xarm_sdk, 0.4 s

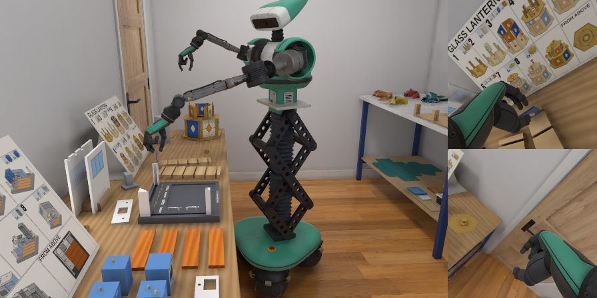R 399 -451 340, 0 0 -100, 99 -15 0, 19, tips 15 24 124, 15 71 125, 6 43 74, -10 40 66, -22 39 59. L 684 299 80, -1 0 -100, -98 18 1, 17, tips 15 -31 125, 24 -63 125, 6 -63 125, -10 -40 66, -21 -39 60. Base. Camera 822 1744 513, -27 -92 -30, -96 29 -2
right.set_servo_cartesian([399.2, -451.1, 339.8, 179.8, -0.3, 81.2])
right.set_gripper_position(166)
right.move_thumb(14.5, 23.5, 124.4)
right.move_index(15.3, 71.0, 125.1)
right.move_middle(6.4, 43.5, 74.1)
right.move_ring(-10.3, 40.5, 65.8)
right.move_little(-21.6, 39.4, 59.4)
left.set_servo_cartesian([684.1, 298.9, 80.1, 179.4, -0.1, -100.2])
left.set_gripper_position(150)
left.move_thumb(15.3, -30.9, 124.6)
left.move_index(24.3, -62.6, 125.0)
left.move_middle(6.3, -63.1, 125.4)
left.move_ring(-10.0, -40.2, 66.2)
left.move_little(-21.0, -38.8, 59.9)
base.move(0.0, 0.0, 0.0)

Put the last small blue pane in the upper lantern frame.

right.set_servo_cartesian([399.4, -451.3, 339.7, 179.8, -0.3, 81.2])
right.set_gripper_position(165)
right.move_thumb(14.3, 23.3, 124.1)
right.move_index(15.2, 70.5, 125.0)
right.move_middle(6.3, 43.6, 74.3)
right.move_ring(-10.3, 39.9, 66.3)
right.move_little(-21.4, 39.5, 59.4)
left.set_servo_cartesian([683.6, 298.2, 57.3, 179.6, 0.0, -100.2])
left.set_gripper_position(155)
left.move_thumb(15.3, -30.3, 124.9)
left.move_index(24.3, -62.4, 124.9)
left.move_middle(7.0, -63.2, 125.2)
left.move_ring(-10.3, -39.9, 65.7)
left.move_little(-20.7, -38.7, 60.0)
base.move(0.1, 0.1, 0.0)
